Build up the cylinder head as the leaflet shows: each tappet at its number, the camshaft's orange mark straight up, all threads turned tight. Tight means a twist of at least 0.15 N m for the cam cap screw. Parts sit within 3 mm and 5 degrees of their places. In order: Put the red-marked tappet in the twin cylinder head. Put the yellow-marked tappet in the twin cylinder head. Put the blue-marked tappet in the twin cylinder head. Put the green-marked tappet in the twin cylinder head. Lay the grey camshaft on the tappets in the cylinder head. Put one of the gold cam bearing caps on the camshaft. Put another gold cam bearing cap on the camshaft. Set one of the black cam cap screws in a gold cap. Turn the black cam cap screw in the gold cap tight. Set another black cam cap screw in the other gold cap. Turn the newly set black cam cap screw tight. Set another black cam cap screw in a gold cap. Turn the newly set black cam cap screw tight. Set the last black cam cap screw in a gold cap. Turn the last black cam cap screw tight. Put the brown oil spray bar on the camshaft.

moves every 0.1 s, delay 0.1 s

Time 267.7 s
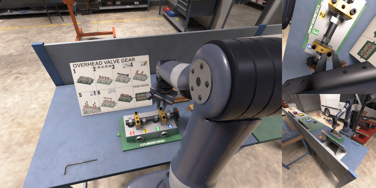C546 R525630356501600500407501536019e530525287 E489546

R500500500500478500500
hold
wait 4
R501500500
hold
hold
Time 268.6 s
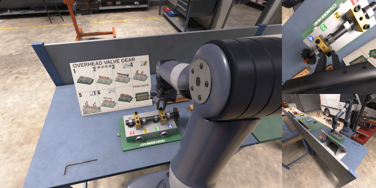C546 R525631357501600500402501518019e530525287 E489546

R501500499
hold
R501500500500504500481
R500500500500525500500
R500500500500547500500
R501499499500557501500
